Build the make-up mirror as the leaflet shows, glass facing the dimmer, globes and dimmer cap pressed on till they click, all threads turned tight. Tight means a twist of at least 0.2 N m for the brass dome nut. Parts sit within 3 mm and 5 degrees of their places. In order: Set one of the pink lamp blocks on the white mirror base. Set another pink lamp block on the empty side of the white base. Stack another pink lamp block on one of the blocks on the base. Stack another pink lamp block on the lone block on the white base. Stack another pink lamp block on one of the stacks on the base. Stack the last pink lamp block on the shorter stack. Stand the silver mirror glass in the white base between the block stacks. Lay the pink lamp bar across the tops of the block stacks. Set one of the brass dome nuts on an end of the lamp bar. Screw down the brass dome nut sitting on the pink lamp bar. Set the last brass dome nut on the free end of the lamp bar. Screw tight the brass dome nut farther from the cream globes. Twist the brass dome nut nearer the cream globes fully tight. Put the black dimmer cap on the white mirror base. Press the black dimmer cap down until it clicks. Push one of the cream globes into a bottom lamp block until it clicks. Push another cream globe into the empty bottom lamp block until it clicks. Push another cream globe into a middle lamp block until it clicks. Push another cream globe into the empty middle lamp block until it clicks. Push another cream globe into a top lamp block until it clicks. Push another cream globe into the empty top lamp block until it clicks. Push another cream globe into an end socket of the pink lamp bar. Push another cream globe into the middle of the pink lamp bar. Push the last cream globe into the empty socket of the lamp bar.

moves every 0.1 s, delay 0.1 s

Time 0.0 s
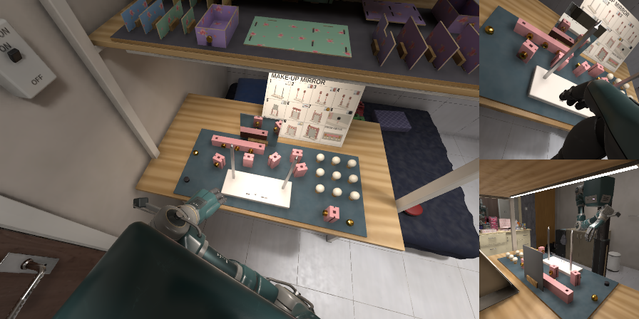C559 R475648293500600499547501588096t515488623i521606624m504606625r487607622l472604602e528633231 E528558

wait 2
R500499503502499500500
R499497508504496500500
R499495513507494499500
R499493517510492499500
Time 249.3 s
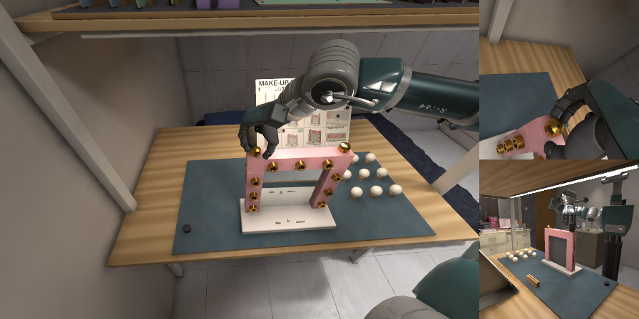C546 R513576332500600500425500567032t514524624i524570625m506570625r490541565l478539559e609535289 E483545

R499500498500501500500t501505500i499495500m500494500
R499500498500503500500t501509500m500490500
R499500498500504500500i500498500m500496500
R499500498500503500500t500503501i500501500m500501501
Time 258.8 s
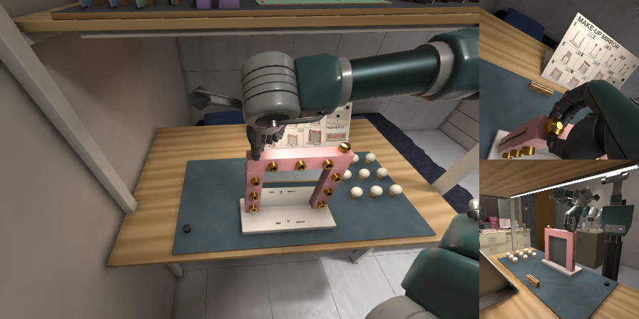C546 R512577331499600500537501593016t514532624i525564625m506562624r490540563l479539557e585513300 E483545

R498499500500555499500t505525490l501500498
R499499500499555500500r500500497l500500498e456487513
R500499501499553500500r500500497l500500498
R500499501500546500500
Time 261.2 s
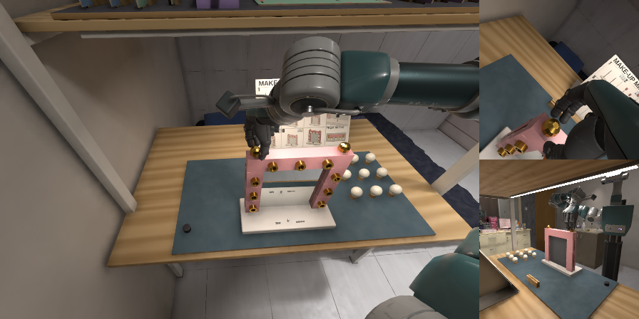C546 R513574331500600500460500592032t515523625i524570626m506570626r490540565l479539558e602526292 E483545

R498507500500477501500
hold
R499500499500499500500
hold
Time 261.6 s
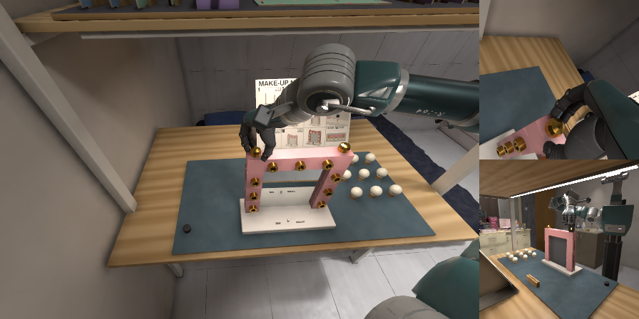C546 R512577332499600500436499577032t515523625i524570626m506570626r490540566l478539559e608533289 E483545

Rt500504500i500497500m500497500
R500499499500502500500t500506500i500494500m500495500
R500499500500503500500t500506500i500494500m500494500
R500499500500503500500t500506500m500494500
R500499499500503500500t500503499m500498499
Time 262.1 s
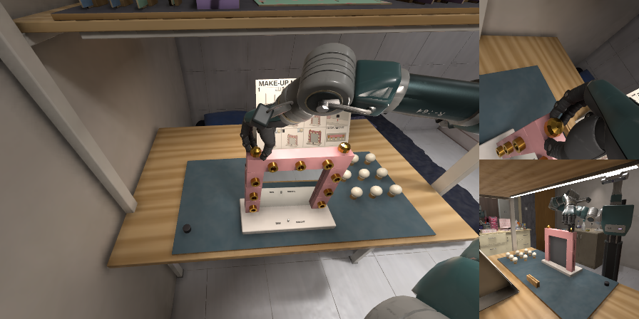C546 R513576332499600500438499579022t515529625i524567626m506565626r490540566l478539559e608533289 E483545

R500500498500503500500t501514495i498491497m500495497r500500498l500500499
R499500498500504499500t502523491i497486495m500491495r500500497l501500497
R500499498500513499500t503523491m500490495
R500499498500525500500t503524491i497484495m500490496r500500497
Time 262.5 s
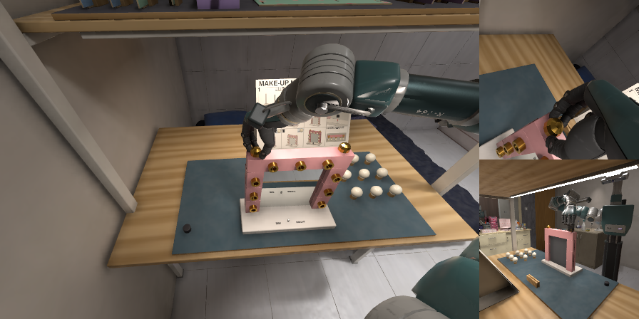C546 R513577332500600500441500581018t514531624i524566626m506563624r490540564l478539558e607533290 E483545

R499499497500538500500t504524491r500500497l501501498e480475512
R499499498500546500500i497483494l501501498
R498499498500544500500t504525490i497482494m499490496r500500497l500500498e464466517
R499499499500536500500t504524491m499491497l500500498
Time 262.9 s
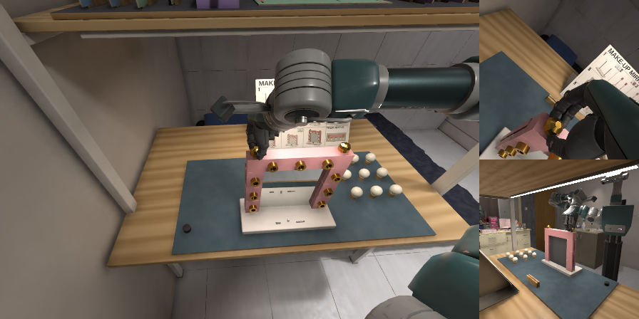C546 R513577332500600500487500599017t515532624i524566626m506562624r490540561l479540555e599523295 E483545

R499498500500521500500t505528489i497482494m499490496r500501497l500500498
R500499500500508499500t505530487i497481494m500490496l500501498
R500499500500502500500t506532486i497480493m500490495r500501498l500501498
Rt506530487i497481493m500491496r500501498
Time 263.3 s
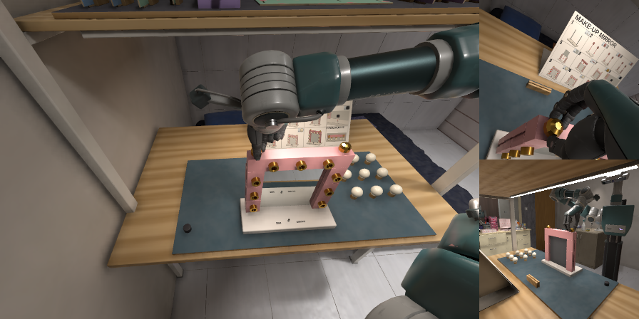C546 R513577332500600500521500598016t514532624i524565625m505560624r490541558l479540553e590516299 E483545

Rt505527489i497483494m500493497l500501499
R500499500500502500500t505525491i497485495m500494498r499501499
R500499500500516500500t505523491m501495498r499502499
R499499500500531500500t505522492i497486495m501496498e471483510
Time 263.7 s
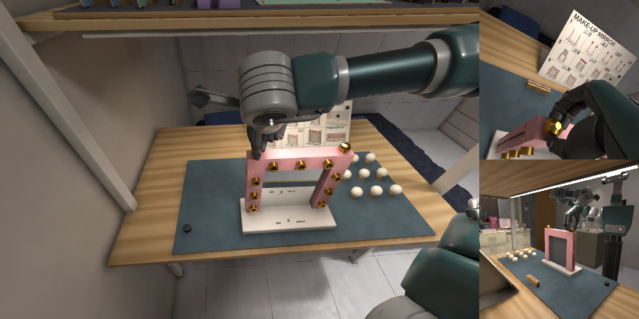C546 R513577332500600500522500597016t514532624i525565625m505560624r490542556l478541551e589515299 E483545

R499499500500527500500t504521493i497487496m500497499
Rt504520493m500497499
hold
Rt506520493
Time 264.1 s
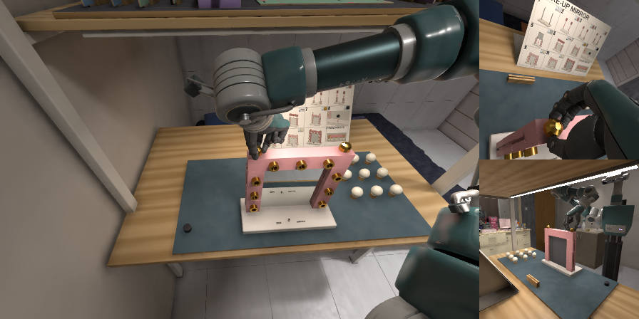C546 R513576332500600500551500586016t513531624i524564625m506560624r490543556l478542551e581510302 E483545

R500499500500502500500i498488496
R500499500499514500500t506521493
R500499500499525500500t506522493i497487496
R500499501500521500500
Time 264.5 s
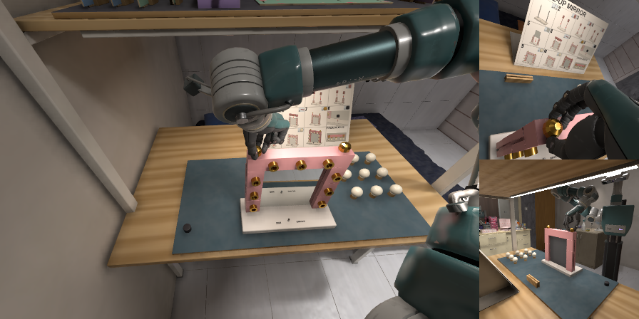C545 R513576332500600499562501579016t514531624i525564625m506560624r490543556l478542551e576509304 E483545

R500499500500510500500
hold
Rt508521493i498488496m500498499
hold
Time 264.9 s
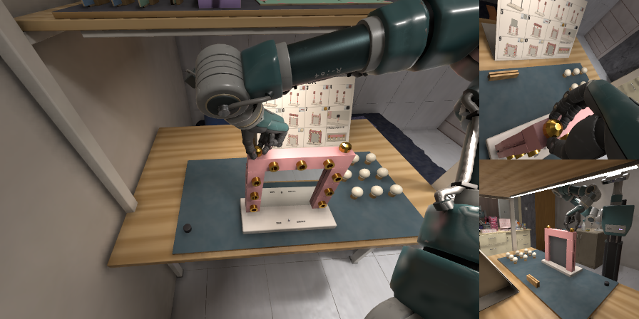C546 R513576332500600499572500569017t513530624i524564625m506560624r490543556l478542551e574508304 E483545

R500499500500502500500t508520493i498489496
R500499500500517501500e488495503
R500499500500532501500
R499499500500527500500t508522492i497488496
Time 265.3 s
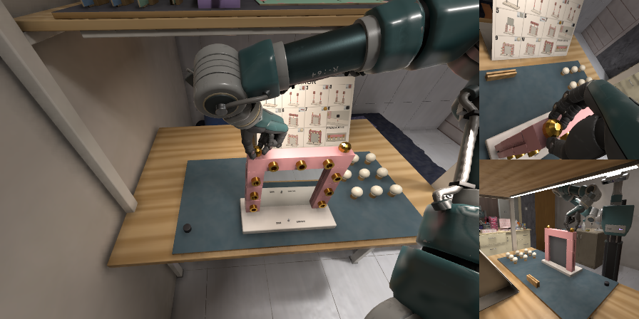C546 R513577332499600499582501557017t513530624i525564625m506560624r490543556l478542551e569507306 E483545

Rt508524492m500497499
R501499500500503500500t509524491i497486495m500496498
Rt509525491m500495498
Rt509524491m500496498
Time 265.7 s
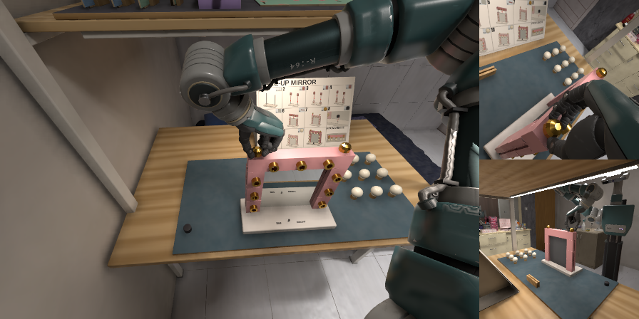C546 R513577331500600500590500543016t513530624i525564625m506560624r490543556l478542551e567507306 E483545

R501499500500502500500
R501499501500515500500
R500499501500529500500t510523492m500497499e486499504
R500499501500525500500
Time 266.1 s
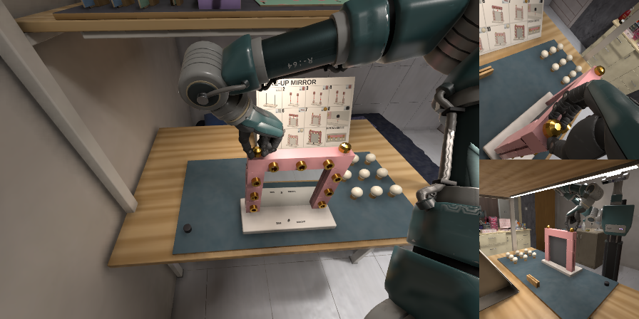C546 R513577332500600500594500535016t513530624i525563625m506560624r490543556l478542551e566507307 E483545

R501499500500512501500
hold
hold
Rt512523492i496488496
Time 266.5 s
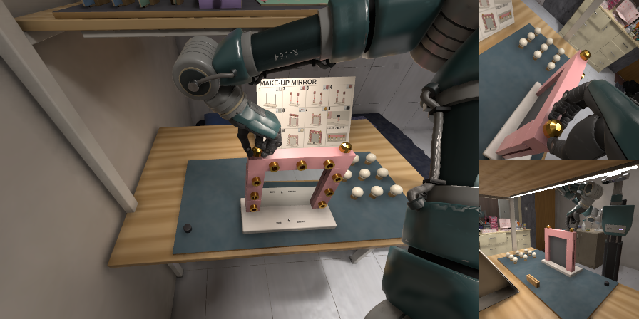C546 R513576332500600500599500514017t512530624i525563625m506561625r490543556l478542551e563506307 E483545

R501499500500502500500
R501499500500514500500
R501499500500526500500
R501500501499522500500t510523492m500496498
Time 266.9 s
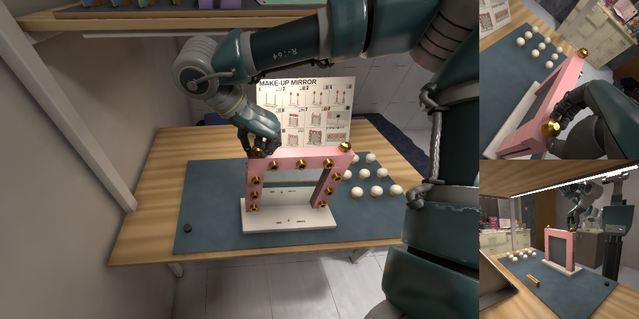C545 R513576332500600500600500502016t514530624i523564625m506558624r490543556l478542551e561507308 E483545

R501500501
R502500500500503501500
hold
Rt511522492i499489496m500499499
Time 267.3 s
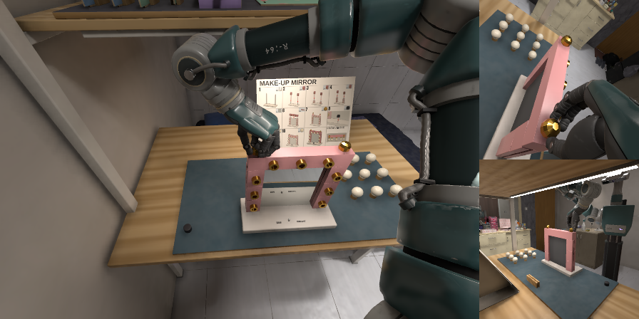C546 R513576332500600500599500487015t514530624i523563625m506556623r490543556l478542551e561507309 E483545

R501500501
Ri499490497
Rt511523492i498489497
Rt511524491i498488496m500498499
hold
Rt509520494i498489497m500499500
Rt504509498i499496499
R502499501500499500500t500499500i500501500m500501500
R501494502500489500500m500502500e503496497
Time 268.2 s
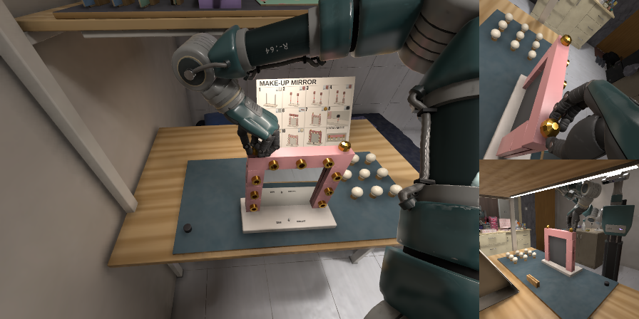C546 R513576332500600500599500487015t514530624i524563625m506556622r490543556l478542551e561507309 E483545

R499489504500476501500t501499500i500503500m500503500e505489490
R498489502500461501500t502501499i500503500m500502500e512485484
R498494499499449501500t501498499i500505500m500503499e523492485
R499498497499444500500t501496500i500504500m500508501r500499502l500499504e535502487
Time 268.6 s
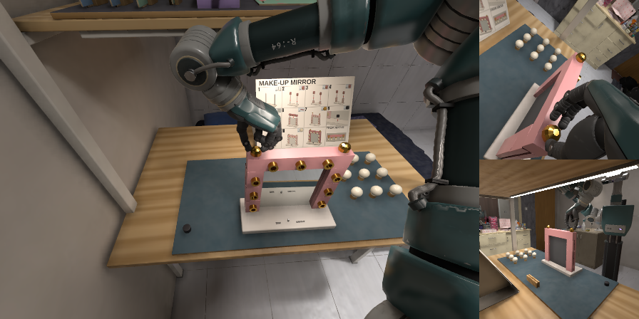C546 R512573333500600500598500519021t514527624i524566625m506560623r490543556l478542551e562503305 E483545

R500500497500443500500i500503500m500509502r500498506l500499503
R500500497501443500500r500499504l501498506
R500500497500443501500m500503501r500497504l501499504
R500501498500444500500m500502501r500499505l500500503
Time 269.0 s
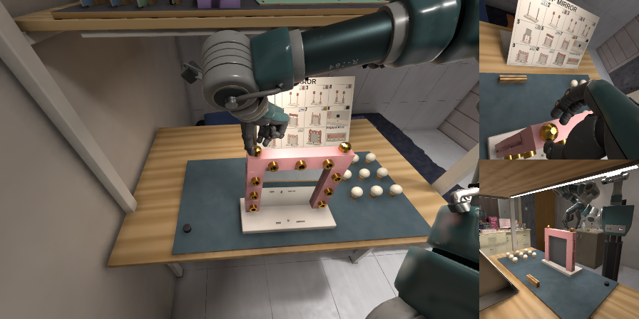C546 R513573332500600499553501585031t515523624i524570625m506568624r490541560l478540555e579507300 E483545

R500504499500444500500r500499505l500500502
R500507500500451500500
R500509501500460501500e533534484
R499507500500476501500l501500501
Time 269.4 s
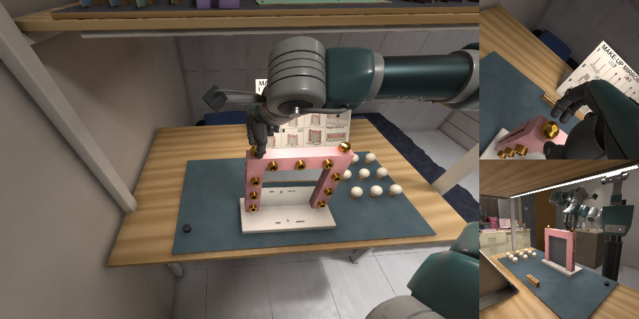C546 R512574332501600499478501597032t515523624i524570625m506570625r490540565l478540558e600524294 E483545

R499503499501490501500
hold
R499499499500500500500
hold
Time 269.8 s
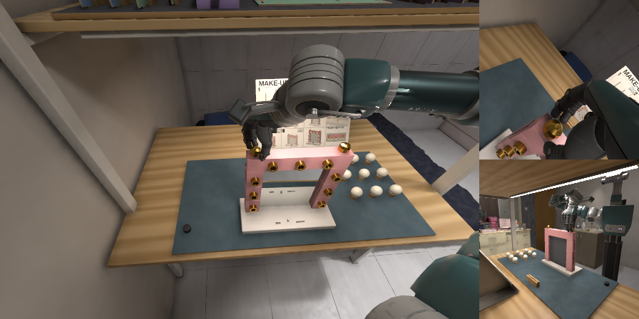C546 R512576333499600500456500590032t515523624i524570625m506570625r490540566l479540559e604529291 E483545

Rt500502500i500499500m500498500
R500500498500502500500t500505500i500496500m500495500
R501500497500504500500
R500500498500504500500t500505500i500496500m500495500
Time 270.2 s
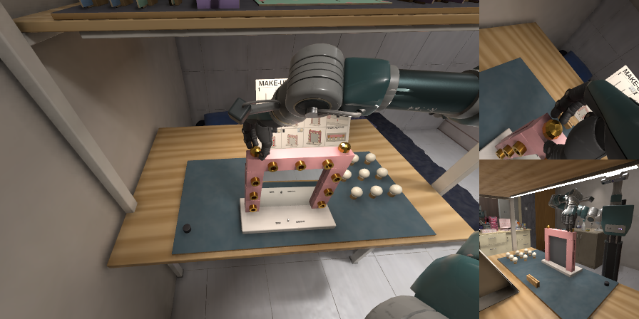C546 R513576333500600500457500590029t515525624i524569625m506568625r490540566l479540559e604529291 E483545

R500500499500503499500t500504500i500495500m500495500
R500500499500502499500t500504500i500501500m500495500
R499500498500502500500t500499500i500501500m500495500
R499500498500503500500m500495500
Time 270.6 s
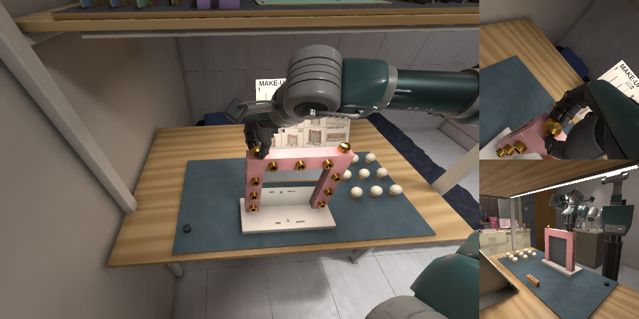C546 R513576333500600499462501592020t515529625i524567626m506562626r490540566l479540559e604528292 E483545

R499500498500503500500t501512497i499492498m500495498r500500499
R499500498500511500500t502523493i498487497m500491495r500500497l500500497
R499499498500521500500
R499499498500518500500t504523492i498486496m499491495r500500497
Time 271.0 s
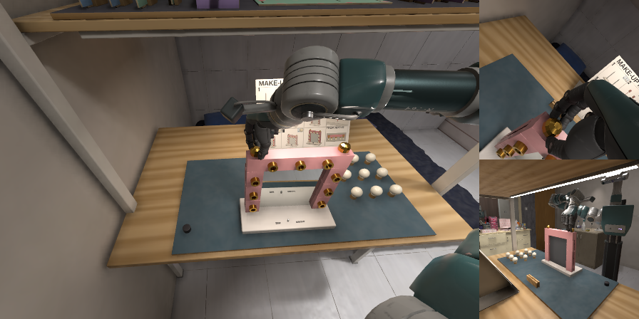C546 R513577332500600499474501596015t513532624i524566625m506558624r490540564l479540558e600525294 E483545

Rt506526490i497484495m499490495r500500497l501501498
Rt508530487i497483494m499488494l501501498
Rt508533485i497481493m500488494r500500497l501501498
R498499499500501500500t509536482i497478491m500487493r500501497l500500498
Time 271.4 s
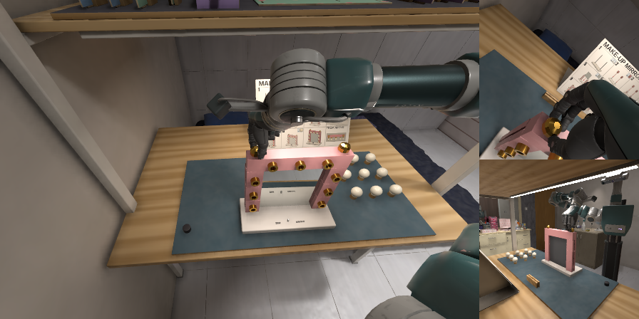C546 R513577332500600499485501599012t512533624i524565625m506556623r490540561l479541555e599524294 E483545

R498499499500510499500l500500498
R497499498500519499500t509537482i496477491m498486493r500501497l500500498e483483507
R497499498500517500500t510536482l500501498
R497498498500509500500
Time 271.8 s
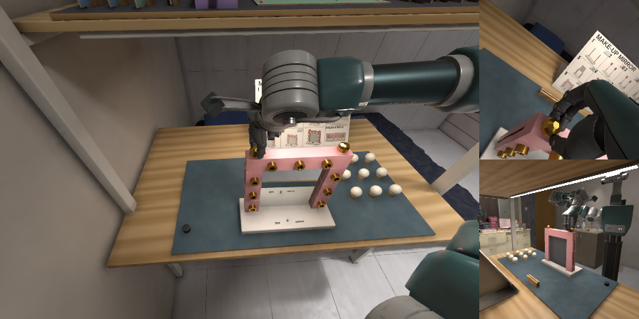C546 R513577332500600499502501600008t509535623i524564625m505553622r490541558l479541553e594519296 E483545

Rt514535482i497476491m501494497r500501499l500501499
hold
Rt513530486i496479492m501498499
R495499500t504513496i494491497m500499500
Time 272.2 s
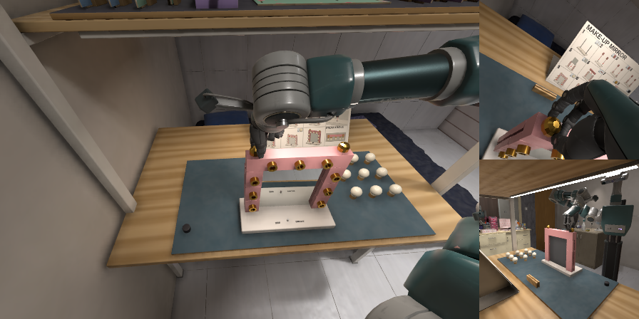C546 R513577332500600499507501600004t510537623i528564625m504548620r490542557l478542551e593519297 E483545

R493499500t499499500i496501500m499501500r500499500
R494498500500498500500t500498500i499501500m499502500
R495499500500497500500t501498500i499502500m499503500
R495499500500497500500t501498500i499502500m499504501
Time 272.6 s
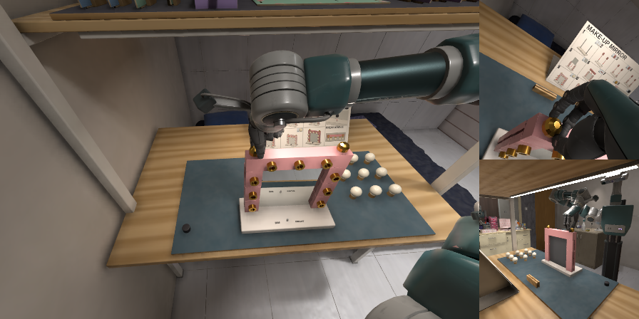C546 R512577332500600499505501600008t507535623i525566626m504549620r490541557l478542551e592518297 E483545

R495498500500497500500t502495500i499504499m499508501r500500501l500500501
R496498500500497500500t505488501i499509500m498519504r500500504l500498504
R496499500500496500500t506489501i499509499m501523504r500499504l500499503
R496499500500484501500t505493501m504524504r500499506l500499504
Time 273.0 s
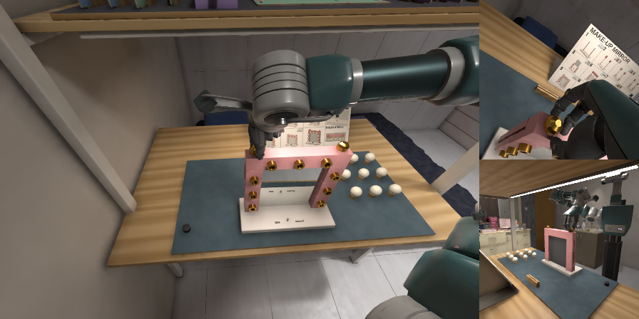C546 R512577332500600499502501600025t511527623i524573625m502560623r490541559l478541553e593519297 E483545

R500499499500470500500t503498501i500499500m503509502l500500503
R503499498501473500500i500495501m503499501r500501503l500500502
Ri500494500m501495500r500501503l501499503
R498500498500497500500i500496500m501496500l501499503
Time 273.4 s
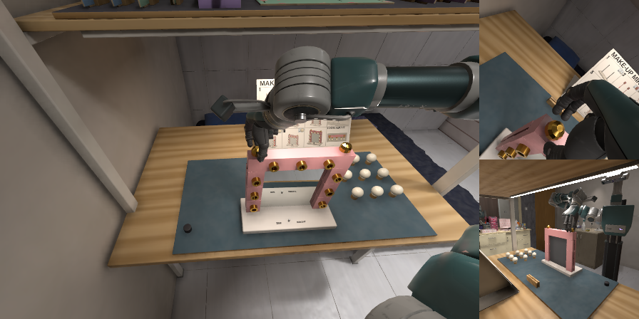C546 R512576332500600500472501596037t514523624i523575625m505575625r490540564l478540557e601526293 E483545

Rm500498500
hold
hold
hold
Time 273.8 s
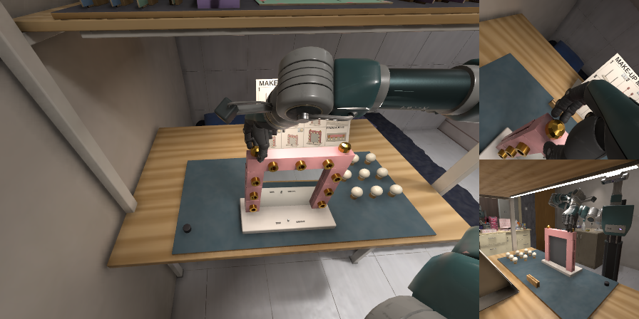C546 R512577332500600499469501595033t515523624i523571625m506571625r490541566l479539560e602526293 E483545

R499499498500502500500t500504500i500496500m500495500
R499499498500504500500t500510500i500490500
R499499498500504500500t500507500i500490500m500495500
Rt500505500i500498500m500495500
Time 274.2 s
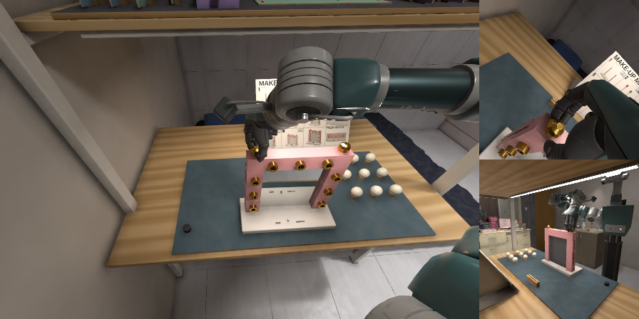C546 R512577332500600499472501596026t515526625i524567625m506567625r490541566l479539560e601526294 E483545

R500499498500502500500t500499500i500501500m500495500
R500500498500504500500t501509497i499493498m500496498
R499500498501512500500t503522492i498485495m500491495r500500497l500500498e492490503
R499500498501519500500t503527489i497482494m500489494
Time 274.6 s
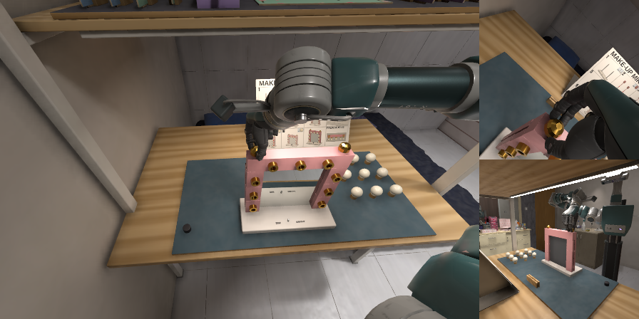C546 R512576332500600499476501597021t515529625i524566626m506564626r490541566l479539560e601525294 E483545

R499499499500515500500t503526490l501500497
Rt505528489i497482494m499488495r500500497
R500499499500502500500t508532486i497480493m499486494l501501498
Rt508535484i496479492m499485493r499500497l500500498
